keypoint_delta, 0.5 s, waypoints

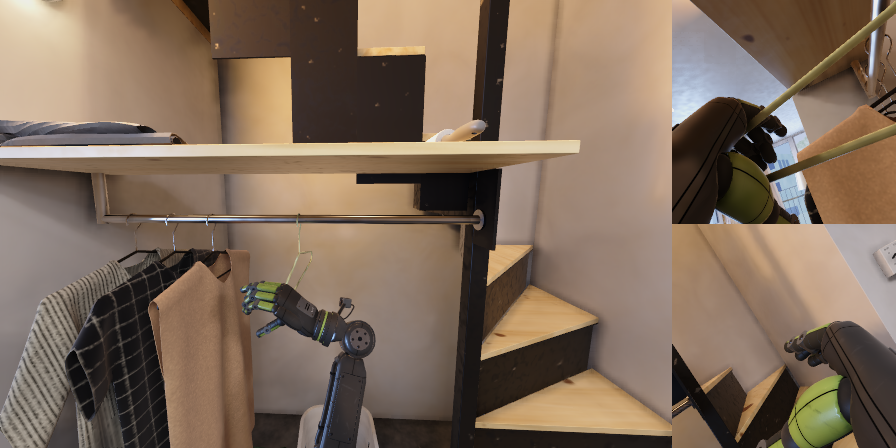R 435 74 15, -21 8 97, 88 -42 23, 96, tips 15 -12 123, 21 106 124, 4 106 125, -13 107 122, -28 104 102. L -174 243 474, -94 30 18, 32 94 12, 70, tips 3 4 124, 20 -95 126, 5 -67 113, -11 -65 116, -23 -67 104. Camera 1468, 0 12 99, 100 0 0

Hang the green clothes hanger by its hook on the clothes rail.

R500500499500500501500500501 L517499418504512501496489498t500500500i501496499m500479507r499474504l499491503
